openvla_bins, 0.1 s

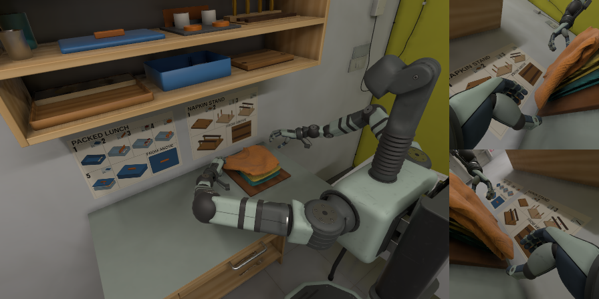R 270 -34 1300, -60 61 51, -78 -57 -24, 48, tips 12 9 105, 18 69 105, 3 69 105, -11 70 102. L -9 91 1156, 23 28 93, -18 95 -24, 48, tips 13 -9 105, 18 -70 105, 3 -70 105, -11 -70 102. Base. Camera 800, -6 -83 -55

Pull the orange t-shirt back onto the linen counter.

128 129 129 128 126 128 151 128 128 128 128 128 128 128 128 128 128 128 128 128 129 129 130 129 129 153 128 128 128 128 128 128 128 128 128 128 128 128 128 128 128
